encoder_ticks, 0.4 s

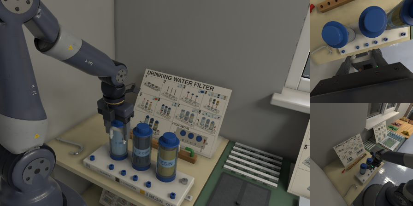R joints 9 9 116 1 50 -10, 365 -44 196, 10 0 -99, 0 -100 0, 65. Torso joints 465. Base. Camera -217 -490 686, 79 42 -45, 50 -87 6
2149,2151,3365,2062,2612,1936,65,465,0,0,2048

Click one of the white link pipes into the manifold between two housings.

2150,2303,3434,2069,2392,1926,55,465,0,0,2048
